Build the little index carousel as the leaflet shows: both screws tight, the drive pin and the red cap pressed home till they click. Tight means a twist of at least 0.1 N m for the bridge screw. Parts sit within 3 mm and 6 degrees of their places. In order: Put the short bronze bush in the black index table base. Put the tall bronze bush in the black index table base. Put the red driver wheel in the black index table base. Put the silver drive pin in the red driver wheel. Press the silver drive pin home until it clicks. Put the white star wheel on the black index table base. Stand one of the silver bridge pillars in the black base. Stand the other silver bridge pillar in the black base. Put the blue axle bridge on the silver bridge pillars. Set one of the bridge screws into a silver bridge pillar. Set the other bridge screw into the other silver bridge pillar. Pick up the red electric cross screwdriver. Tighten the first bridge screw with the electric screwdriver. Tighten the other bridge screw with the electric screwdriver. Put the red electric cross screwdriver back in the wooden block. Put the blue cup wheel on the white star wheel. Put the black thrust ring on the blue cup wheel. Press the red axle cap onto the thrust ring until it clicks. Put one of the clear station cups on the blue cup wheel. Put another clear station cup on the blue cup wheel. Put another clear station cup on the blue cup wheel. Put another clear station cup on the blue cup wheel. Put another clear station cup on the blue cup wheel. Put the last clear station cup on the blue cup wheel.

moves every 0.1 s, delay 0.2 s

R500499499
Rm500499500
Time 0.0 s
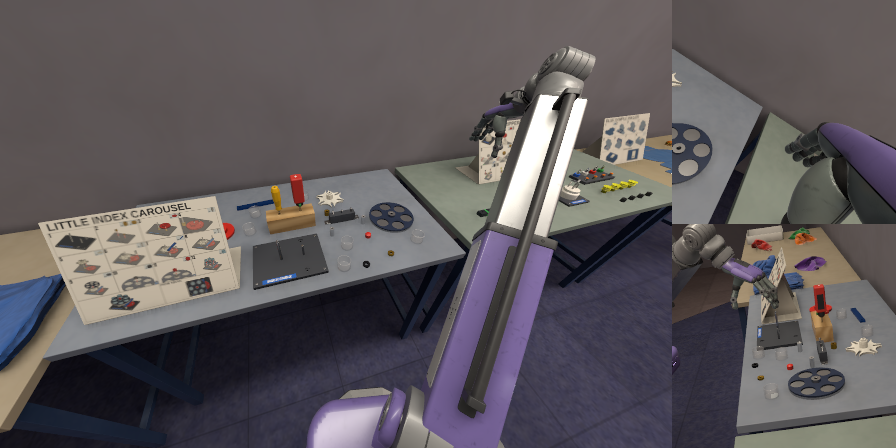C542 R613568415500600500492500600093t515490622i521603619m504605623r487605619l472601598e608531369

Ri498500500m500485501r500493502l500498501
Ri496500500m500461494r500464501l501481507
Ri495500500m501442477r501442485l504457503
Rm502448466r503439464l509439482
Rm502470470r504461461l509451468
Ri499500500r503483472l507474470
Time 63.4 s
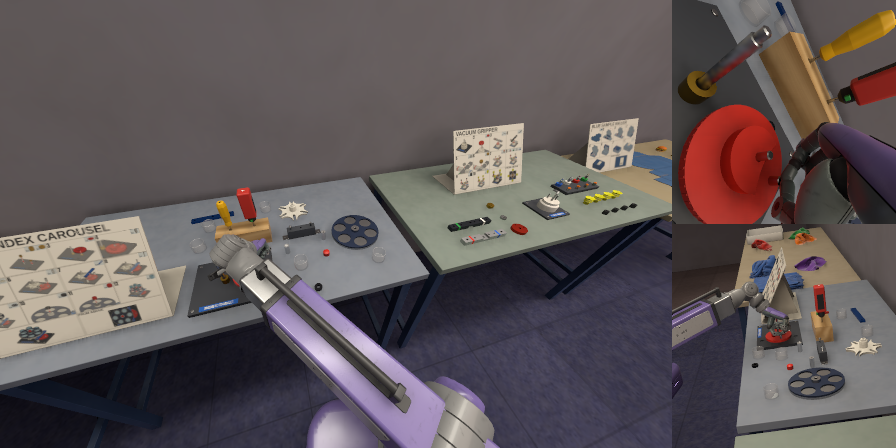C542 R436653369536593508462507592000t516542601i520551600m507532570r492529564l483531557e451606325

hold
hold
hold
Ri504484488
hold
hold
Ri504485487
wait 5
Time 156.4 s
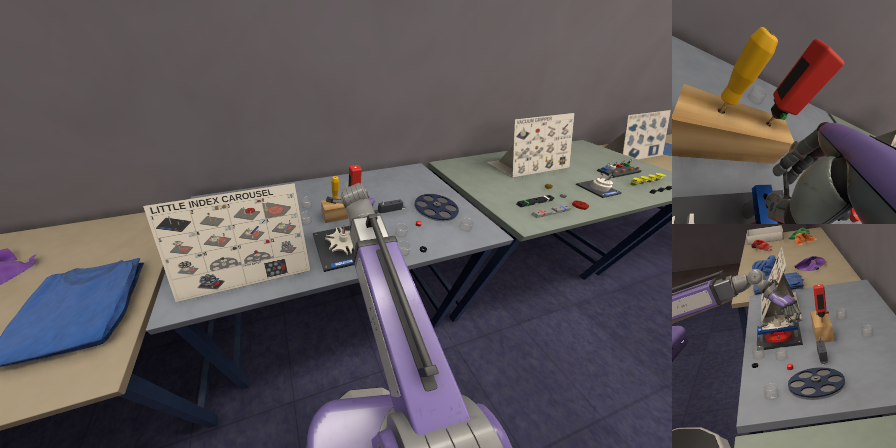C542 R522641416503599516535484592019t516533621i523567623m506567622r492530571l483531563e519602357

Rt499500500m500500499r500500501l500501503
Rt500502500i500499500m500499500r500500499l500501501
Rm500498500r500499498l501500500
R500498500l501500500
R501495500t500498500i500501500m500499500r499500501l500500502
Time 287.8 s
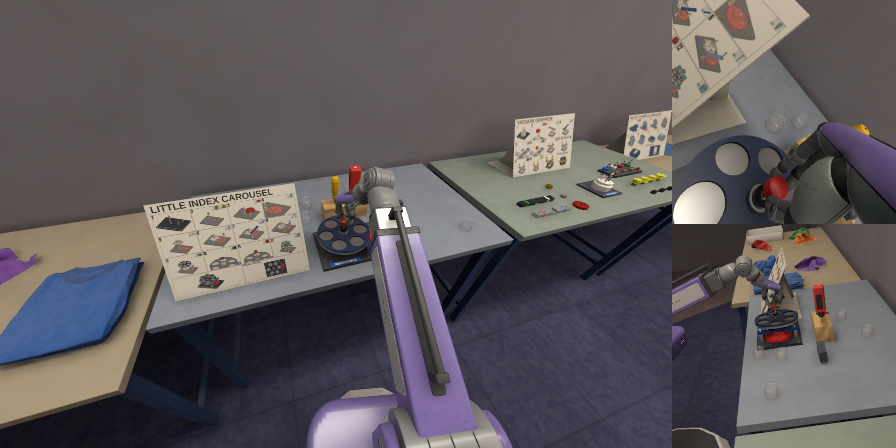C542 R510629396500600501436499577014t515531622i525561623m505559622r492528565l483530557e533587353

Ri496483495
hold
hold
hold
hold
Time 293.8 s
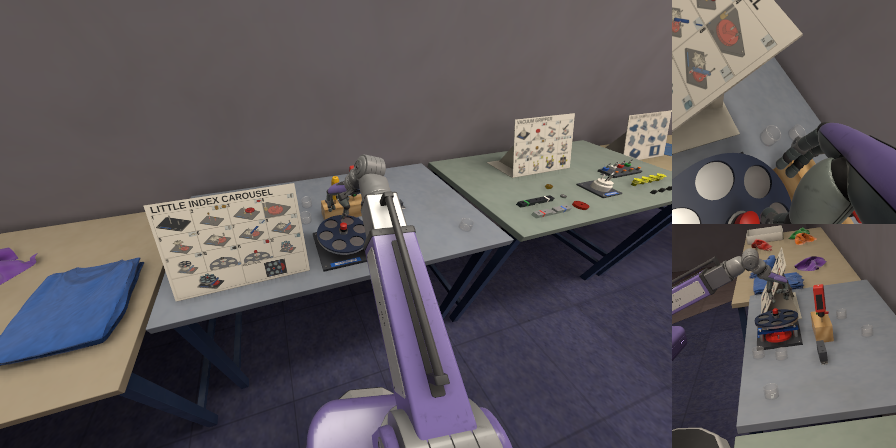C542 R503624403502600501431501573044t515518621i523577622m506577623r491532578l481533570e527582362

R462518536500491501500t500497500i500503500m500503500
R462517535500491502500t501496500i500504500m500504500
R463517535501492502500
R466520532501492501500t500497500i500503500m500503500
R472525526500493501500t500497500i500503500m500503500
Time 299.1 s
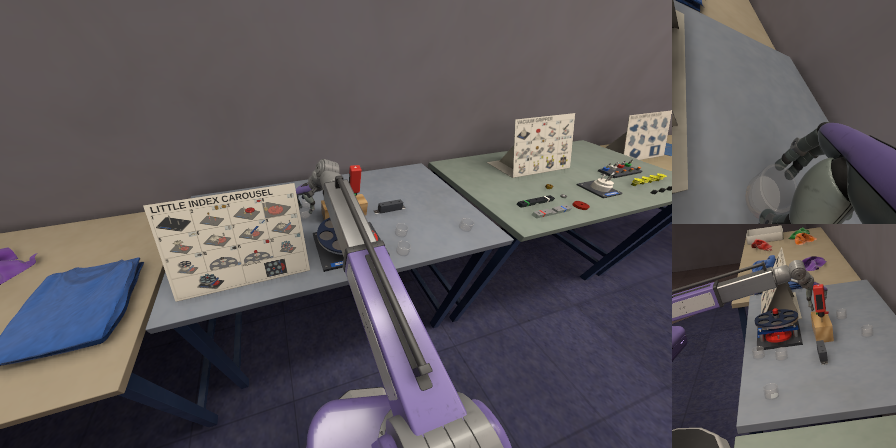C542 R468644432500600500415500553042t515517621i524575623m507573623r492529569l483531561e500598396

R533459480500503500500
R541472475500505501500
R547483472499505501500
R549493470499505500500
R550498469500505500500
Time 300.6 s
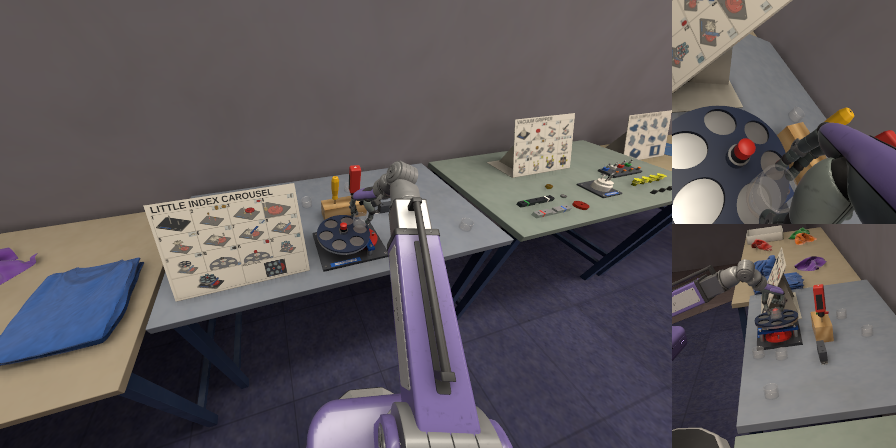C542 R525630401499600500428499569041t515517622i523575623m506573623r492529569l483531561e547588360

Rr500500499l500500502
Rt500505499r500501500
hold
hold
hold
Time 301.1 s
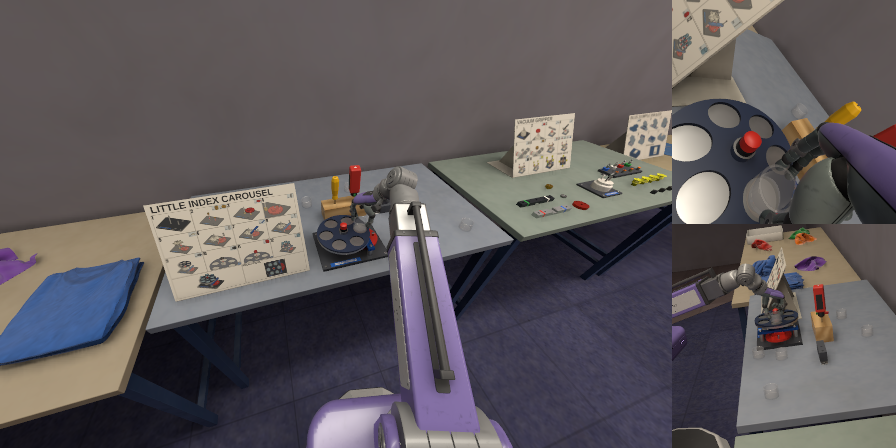C542 R525632401499600500428499569042t515517622i523575623m507573623r492529569l483531562e547590360

R500500500
hold
hold
hold
R502501500499500501500
R502503500498500502500
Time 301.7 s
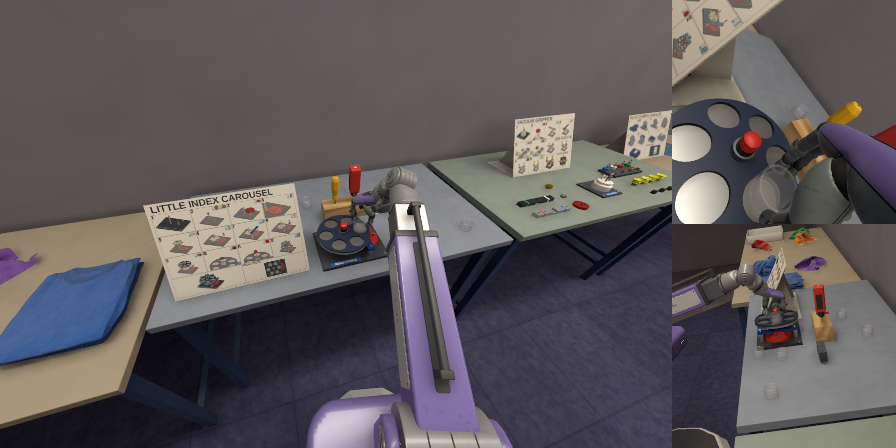C542 R525633401500600500428499569042t515517622i523575623m507573623r492530570l482531562e547590360

R502505500
R501506499499500501500
R501504499t501505499l501501501
hold
hold
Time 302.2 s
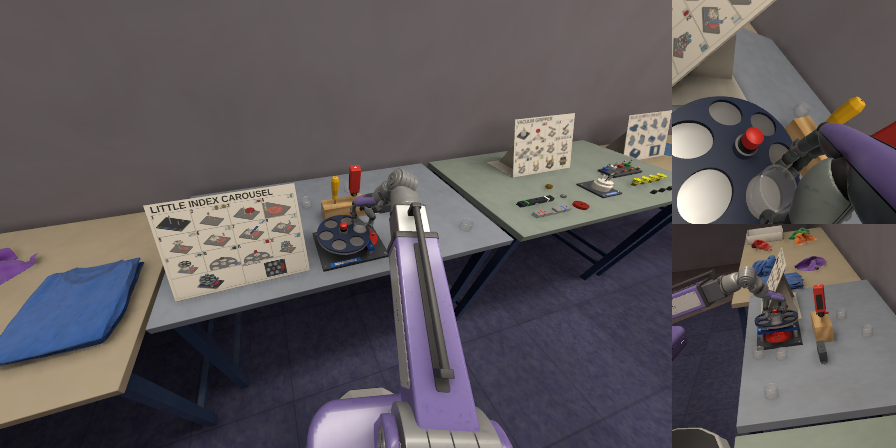C542 R526635401498600498428499569042t515517622i523575623m507573623r492530570l482531562e548592361

hold
Rt500502500i500499500m500499500r500500499
R500500500t499500500i500499500m500501500r500500499l500499500
Rt500499500i500501500r500500499l500499500
Rm500501500r499500500l501500500
Rt500499500i500502500m500501500r500500501l500501500
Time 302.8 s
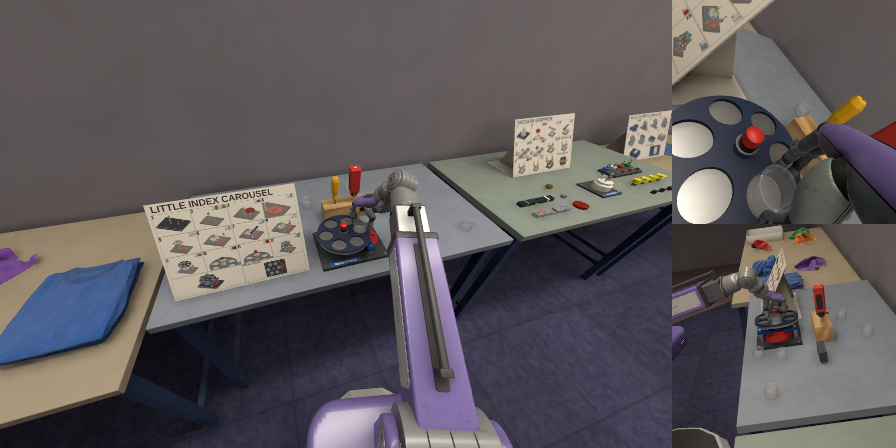C542 R525635401497600498428500569043t515516622i523575623m507574623r492530570l482531562e548592361

R501498499t500499500m500502500r500500501
R501494499t500495500i500505500m500505500l500500501
R501487499t500493500i500508500m500510500r500500503l500500504
R501476499t500495500r499500504l500500504
R501468499t500499500m500505500r499500504l500501506
R501472499i500501500r499501503
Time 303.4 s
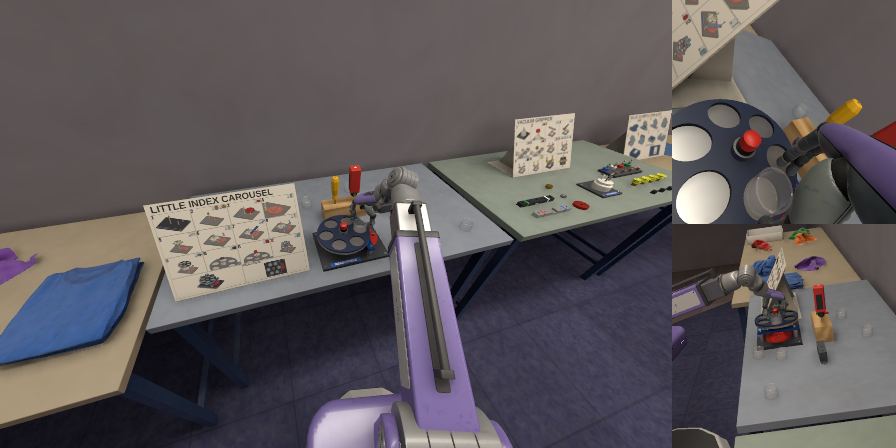C542 R526632401497600498428500569056t515510622i523582623m507581623r492530572l482531564e548590361

R501481500r500501503
R500491500t500501500l500501502
R500496499l500501502
hold
hold
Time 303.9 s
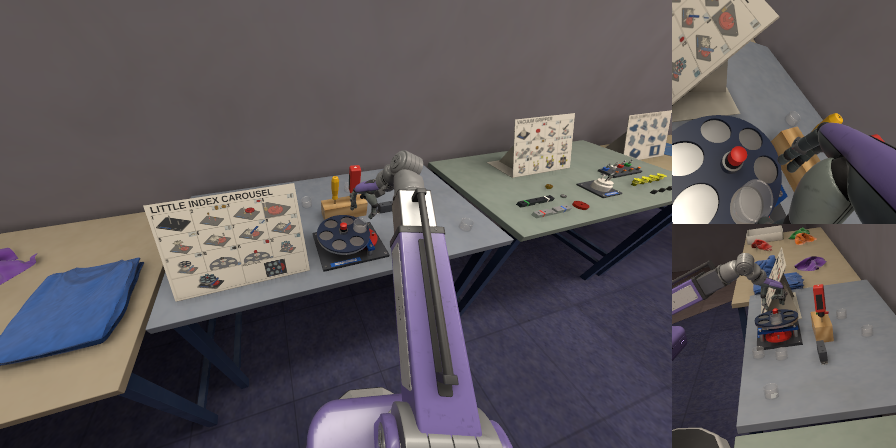C542 R526622401497600498428500569058t515511622i523584623m507584623r491531578l482532569e548581362

R501500500
hold
hold
R501500500
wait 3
B500498500
B500490500
B501480500
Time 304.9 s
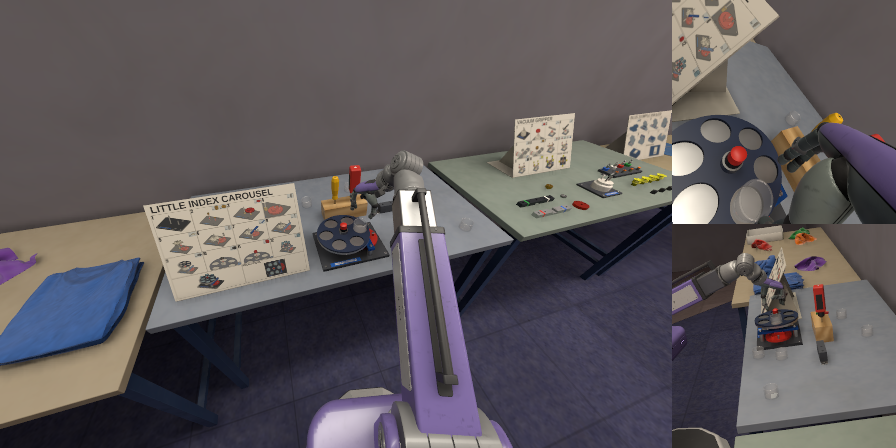C542 R526622401497600498428500569058t515511622i523584623m507584623r491531578l482532570e549581362

B501470500
B502461500
B502452500
B502445500
B502440500
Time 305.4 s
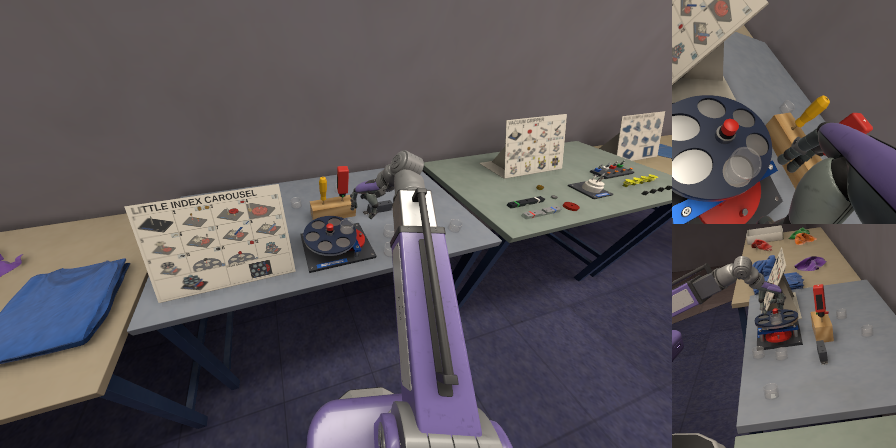C542 R524616400498600498427500569058t515511622i523584623m507584623r491531578l482532570e545575361

B502436500
B503433500
B503433500
B502433500
B502437500
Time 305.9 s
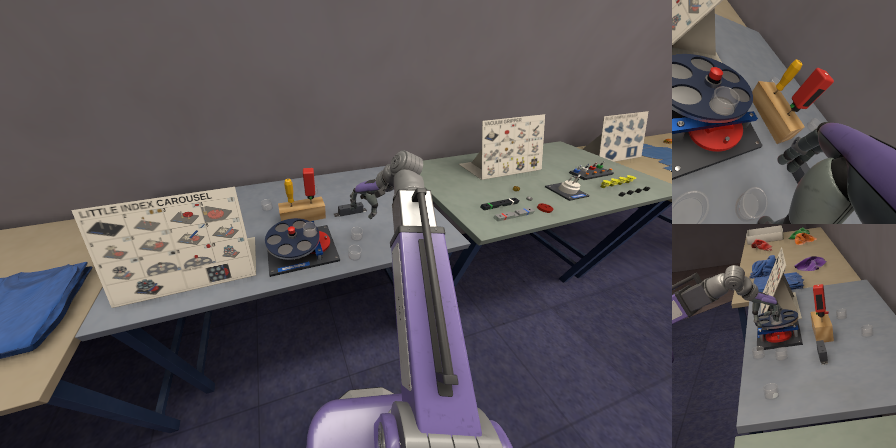C542 R525620402497600498428500569058t515511622i523584623m507584623r491531578l482532570e545579363

B502442500
B502448500
B502456499
B501464499
B501474500
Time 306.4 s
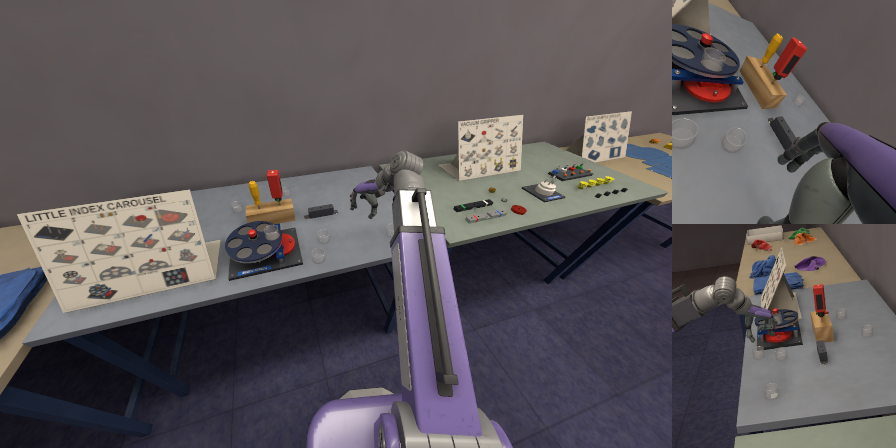C542 R525621403497600498427499569058t515511622i523584623m507584623r491531578l482532570e545580363

B501485500
hold
hold
R502502501t500499500
R508506503i500501500m500501500
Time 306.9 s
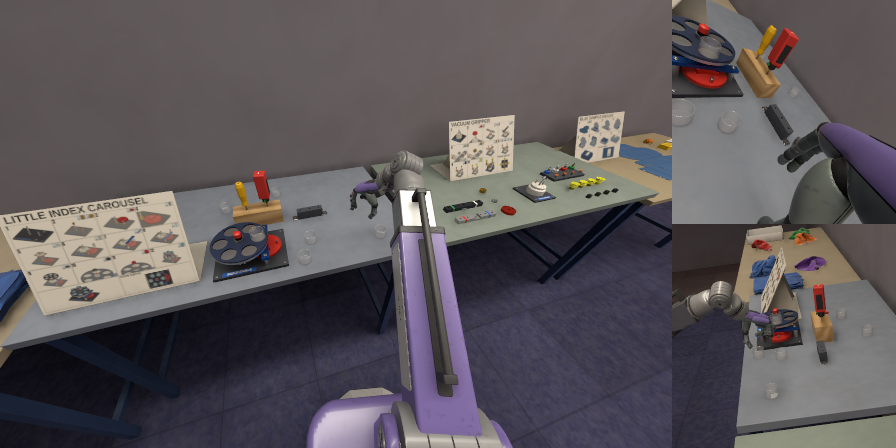C542 R521620403497600498427499569058t515511622i523584623m507584623r491531578l482532570e545579364

R518513509
R527520514501500499500t500499500
R536527518
R538531519502500499500i500501500m500501500
R535535518
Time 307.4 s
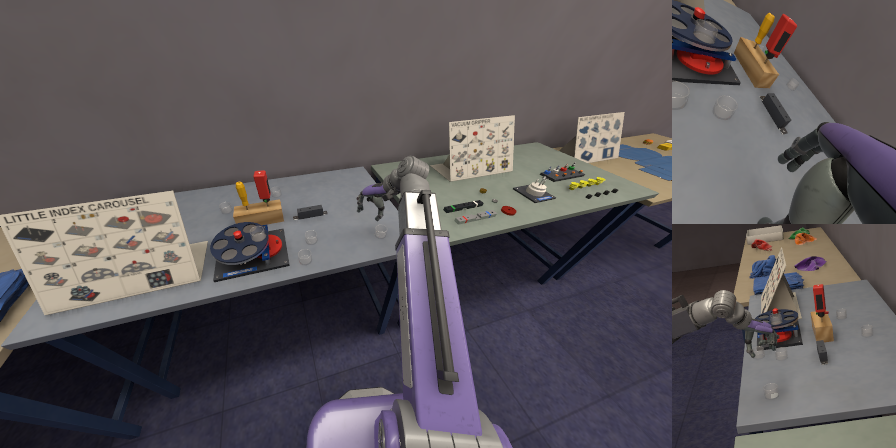C542 R534628406498600498428500569060t515510622i523585623m507585623r491531578l482532570e556586367

R527536514501500498500
R515529508
R506520502
R501509499
hold
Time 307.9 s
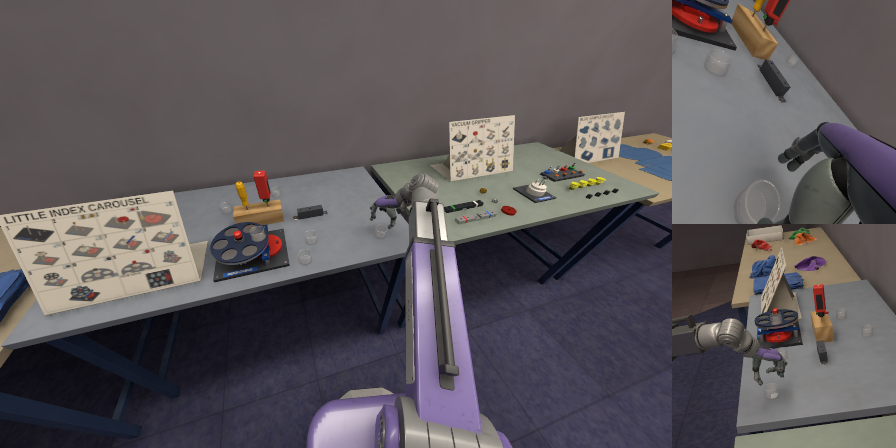C542 R549646414499600500428500569061t515510622i524586623m507586623r491531578l482532570e567600373

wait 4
R501499499
hold
hold
hold
R501506499
R501512499t500501500m500498500
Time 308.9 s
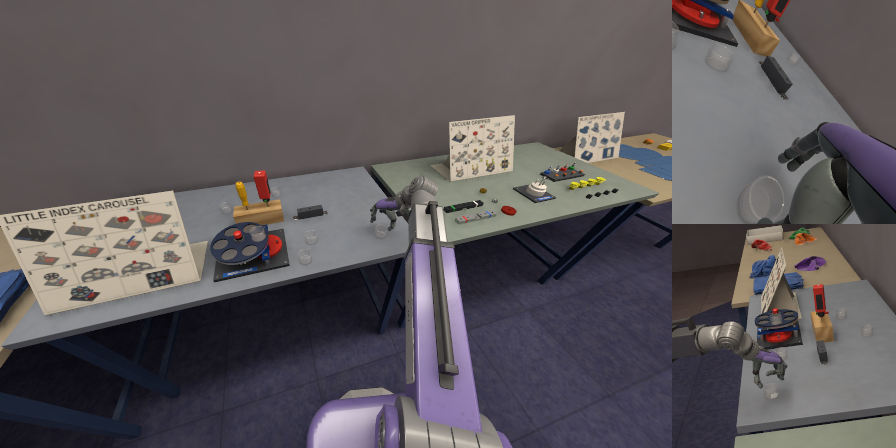C542 R549648414500600500428500569061t515510622i524586623m507586623r491531578l482532570e568602373

R501515499i500501500m500499500
R501514499t501506500i500499500m499497499r500500498l501500499
R501509499t500501500i500501500m500499500r499500500l501500501
Rt500499500i500499500r499500500
Rt500502500m500498500r500500499l501500500
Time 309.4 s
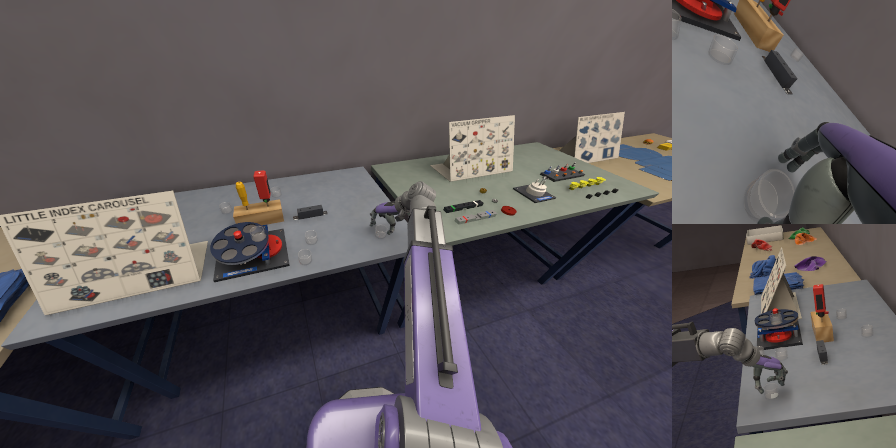C542 R550654414500600500428500569059t515511622i524587623m507584623r491531578l482532570e568607373

Rt500499500i500501500m500498500r501500500l500500501
Rt500503500i500498500m500495500
Rt500503500i500497500m500495500
Ri500497500m500495500
Ri500498500m500494500
Rt500502500i500497500m500494500
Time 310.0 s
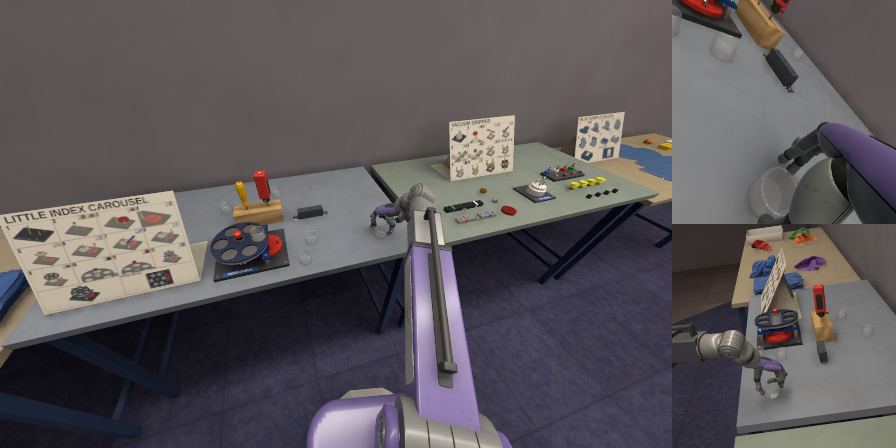C542 R550654414500600500428500569053t515514622i523585623m507579623r492531579l482532571e568608373

Rm500494500
Rt500497500m500499500
Ri500498500
hold
Ri500498500
hold
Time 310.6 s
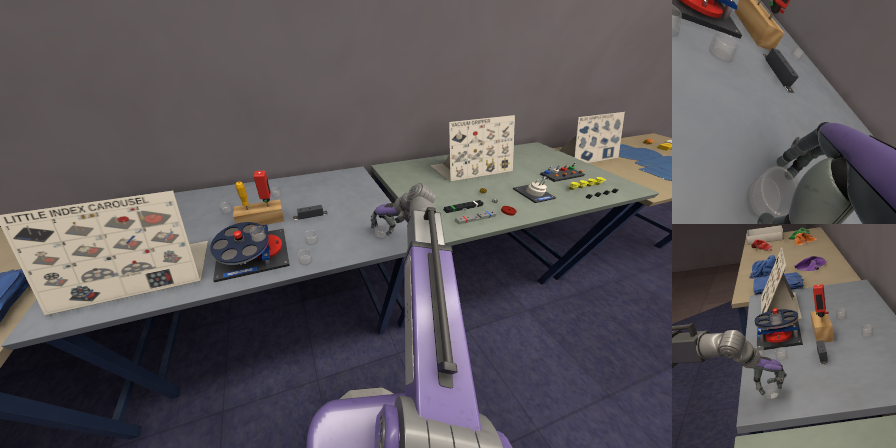C542 R550654414500600500428500569049t515513622i523580623m506574623r492531579l482532571e568607373

Ri500498500
Ri500498500
hold
Ri500496500
Ri500493500
Ri500492500
Ri500492500
Rt500503500i500497500m500498500
Rt500509499i500496499m500495499r500499497l501500498
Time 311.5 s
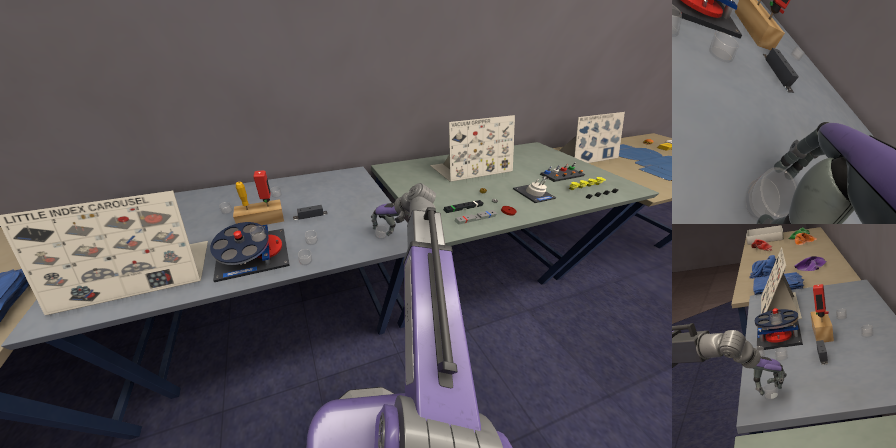C542 R550654414500600500428500569045t515512622i524571623m506574623r492531579l482532571e568608373

Rr500499496l502499496
Rt501509499i499493499m500495499r500499496
Rr500499496l501499496
Rr500499496l501499497
Rr500499496l501500497
Rr500499496l501500497
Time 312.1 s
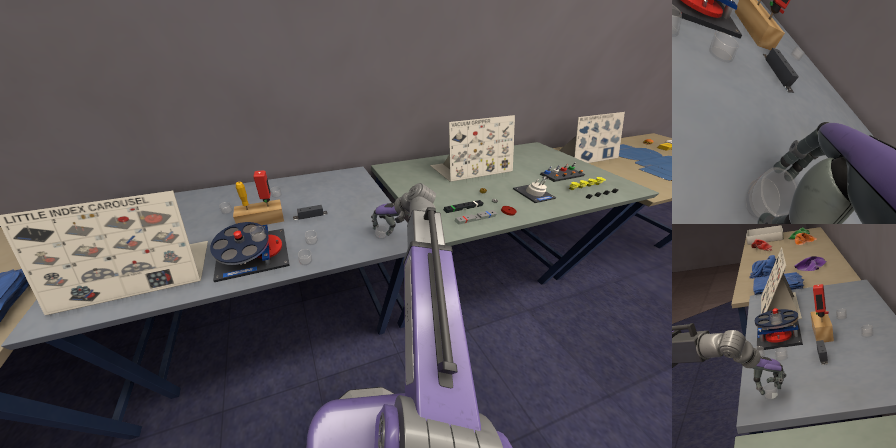C542 R550654414500600500428500569042t515514622i524571623m507571623r492530574l483531566e568608373

hold
R500497500r500500497
R500490500
R500478499
R501465499r499500497l500501500
R500454499
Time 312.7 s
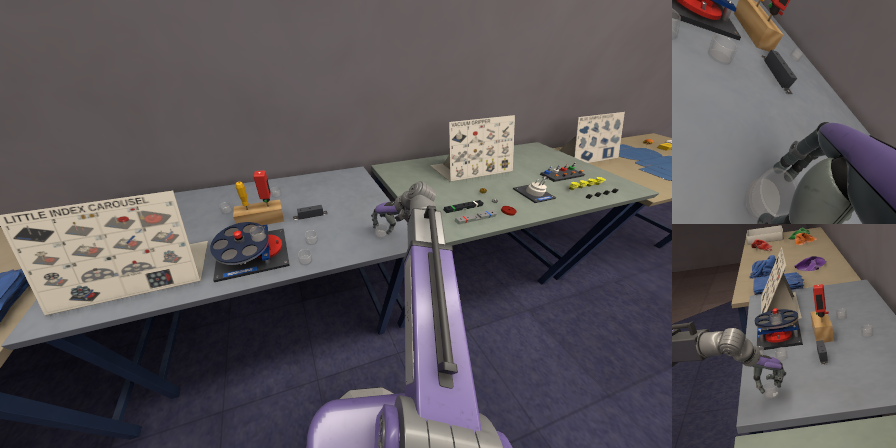C542 R550652414500600500428500569042t515514622i524570623m507571623r492529570l483530562e568606373

R497448498
R490447497
R480450495
R469457492
R459468490
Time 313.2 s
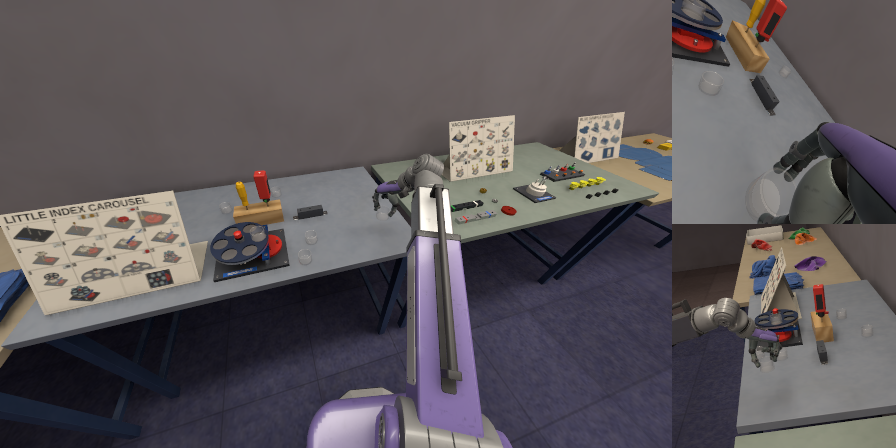C542 R547627413500600500428500569042t515514622i524570623m507571623r492529568l482531561e566587373

R451479489
R448489488
R447495487
R446498487
R446499488
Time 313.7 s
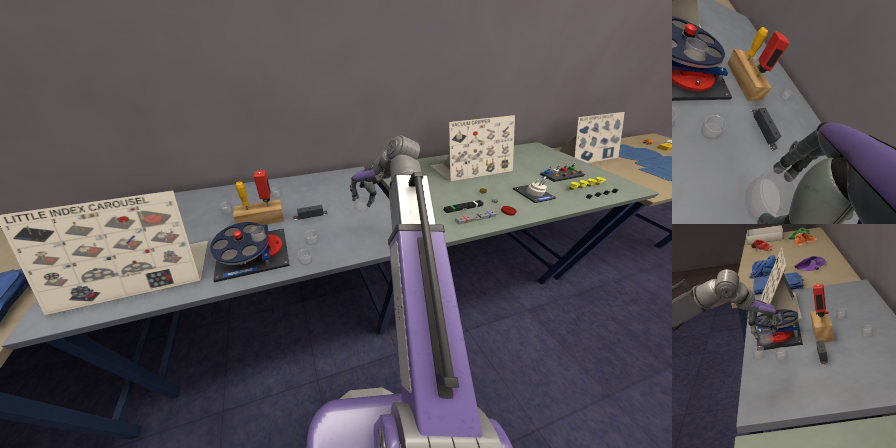C542 R524615408500600500428500569042t515514622i524570623m507571623r492529568l482531561e548575369

R447499488
R447499487
R447499487
R447499488
R447499488
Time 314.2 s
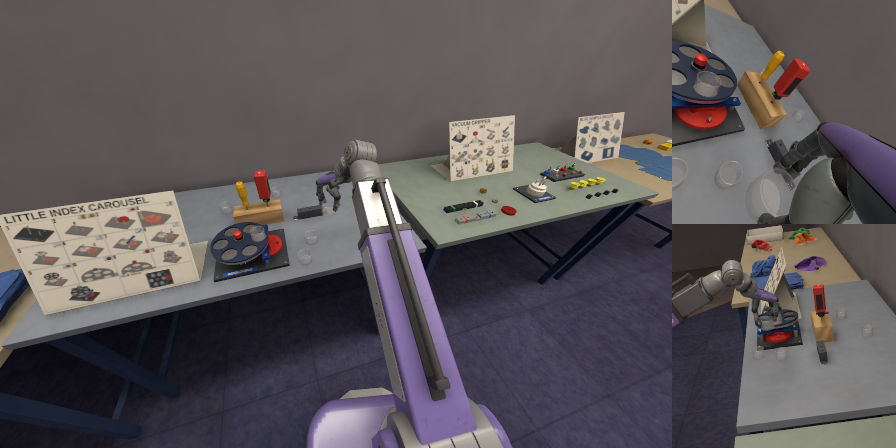C542 R495615402501600500428501569042t515514622i524570623m507571623r492529568l482531561e525575364

R447499487
R447499487
R447499487
R447498488
R447498488
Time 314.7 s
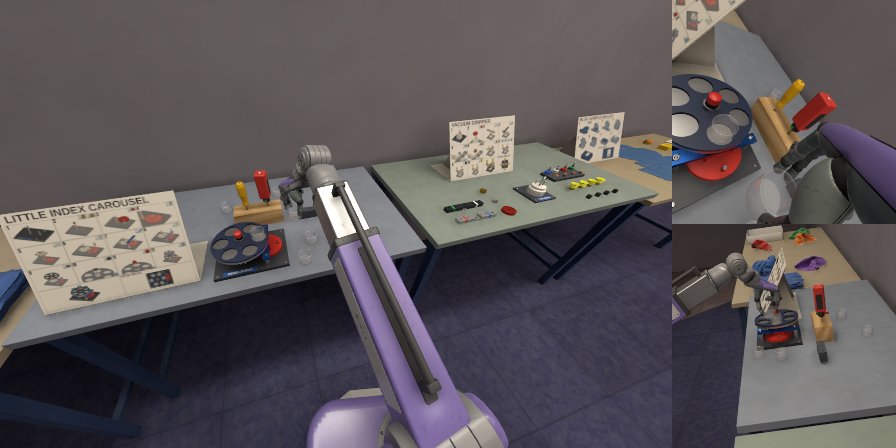C542 R470615397501600500428501569042t515514622i524570623m507571623r492529568l482531561e501575359

R447499487
R447499487
R448499488
R447499488
R447499487
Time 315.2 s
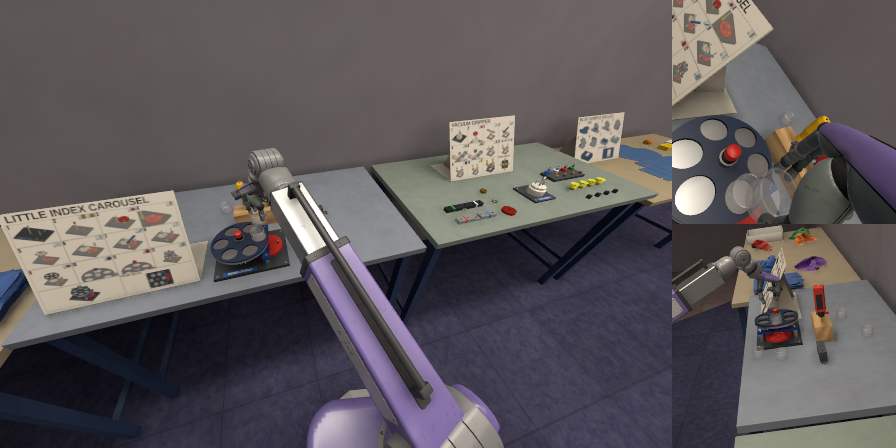C542 R438615390501600500428501569042t515514622i524570623m507571623r492529568l482531561e477574355

R449505488
R451514488
R460525491
R474535494
R488534497
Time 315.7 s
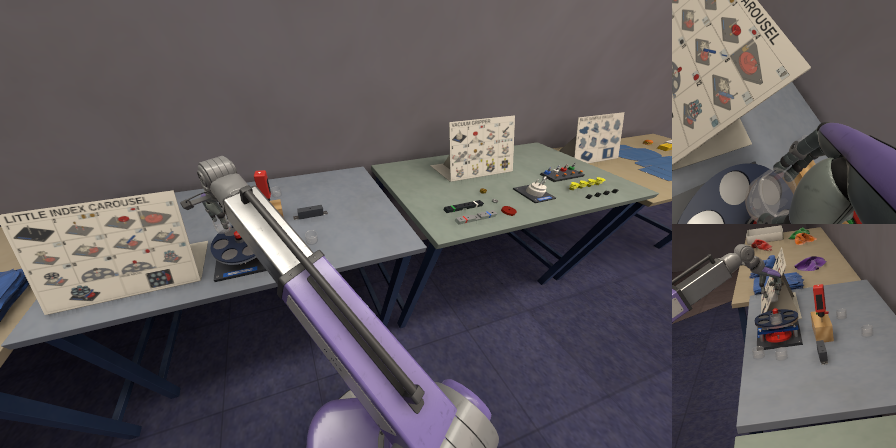C542 R411619384500600500428500569042t515514622i524570623m507571623r492529568l482531561e453576351

R497525498
R500514499t502509499m500497499
R501505499
hold
hold
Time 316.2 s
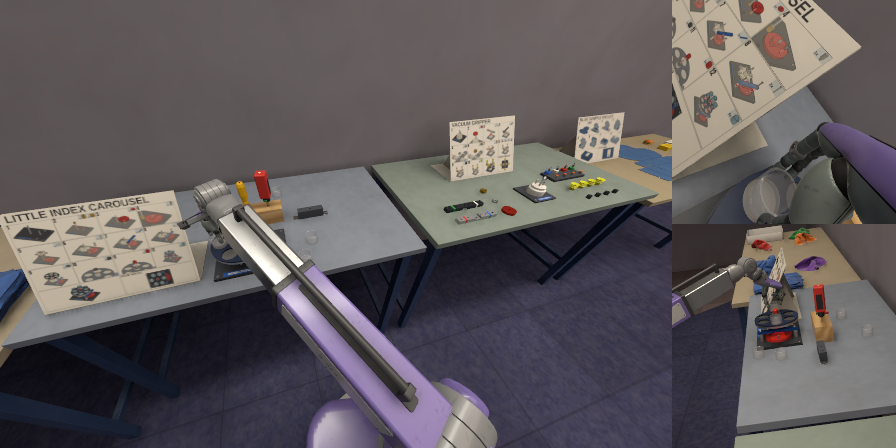C542 R406632383500600500428500569042t515514622i524570623m507571623r492529568l482531561e447588350

hold
hold
hold
R502499500
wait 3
R500502501t500509499
R499505502
R499506502
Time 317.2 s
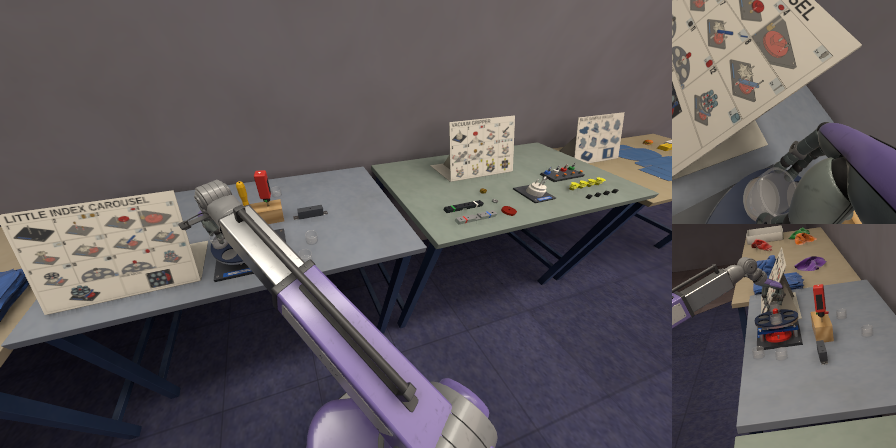C542 R406632383500600500428500569042t516514622i524570623m507571623r492529568l482531561e447588350

R500505501
R501503500
hold
hold
hold
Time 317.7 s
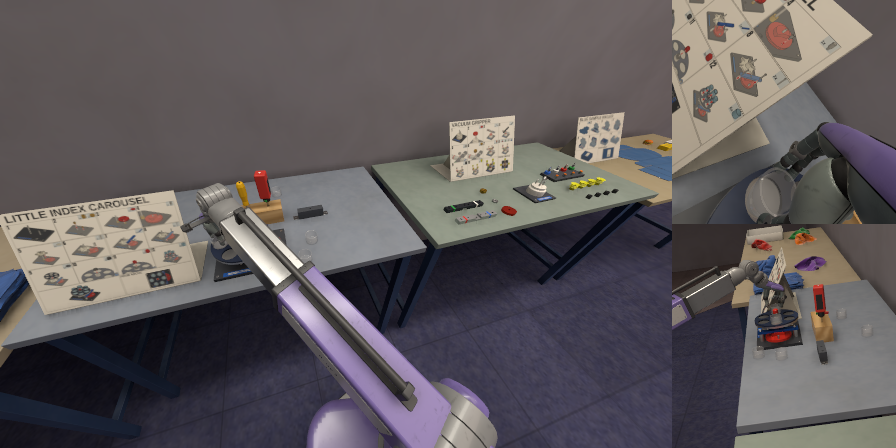C542 R406636384500600500428500569042t515514622i524570623m507571623r492529568l482531561e446591351

Rt500504500i500497500m500499500r500500499l501500500
R501500499t501500500i500499500m500499500r500500499l500500499
Rt500499500i500501500m500501500r499500500l500500501
Rr499500500l500500501
R501499500t500499500i500501500m500501500r500500501l500500501
R501498500t500499500i500501500m500502500r501500500
R501492500t500495500i500505500m500505500
R501486499t500493499i500510499m500511499r500501503l500501502
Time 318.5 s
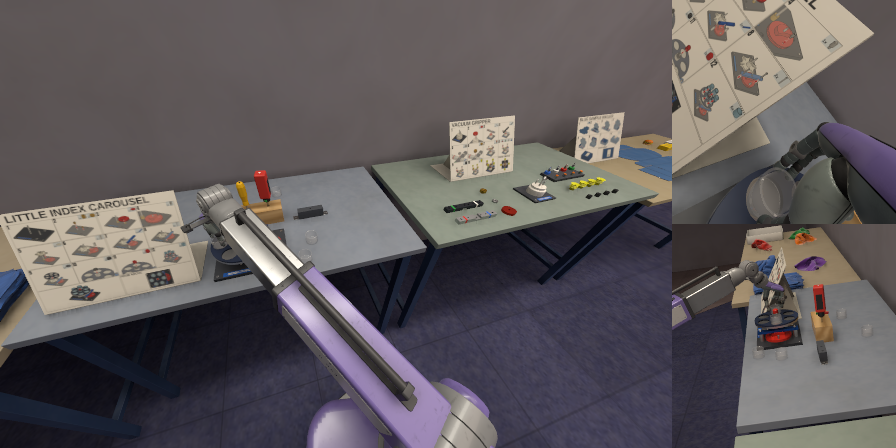C542 R406636384500600500428500569045t515512623i524572624m507572623r491529569l482531561e446591351

R501482499t500495499i500512499m500510499
R501484500t500499500i500508500m500507500r499501507l500501507
R501489500t499503500i500503500r499501506l500501508
Rt500504500r500501505
hold
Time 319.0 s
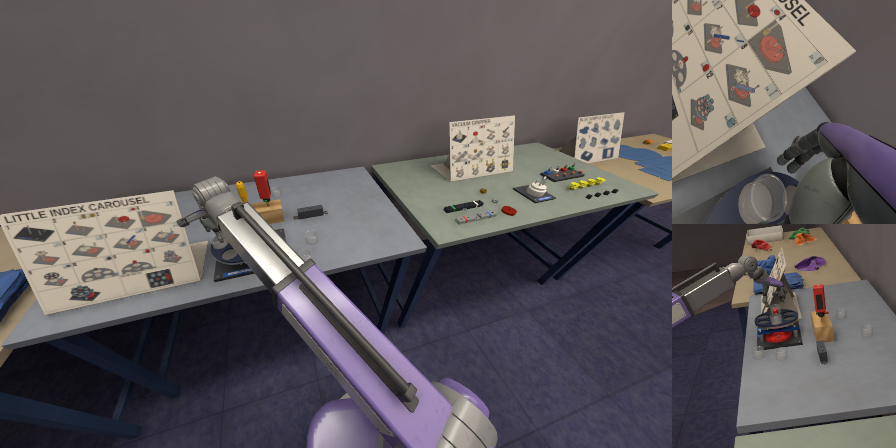C542 R406630384500600500428500569063t515506622i524584623m507583622r492530573l482532564e446586351

Rt500503500
hold
R501497500t499500500i500501500m500501500
R502494500t500499500
R507488501t500499500
R516481503
